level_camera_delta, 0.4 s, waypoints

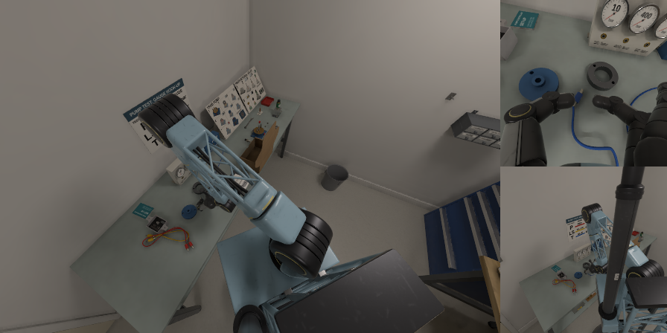R -283 920 460, -66 64 41, 44 -12 89, 28, tips 0 -26 158, 30 124 157, 0 25 160, -30 124 157. Base. Camera 988, 0 80 60, 100 0 0

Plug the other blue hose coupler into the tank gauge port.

R493544491500495500496t500499500i500500499m500499500r500500499 B500500500
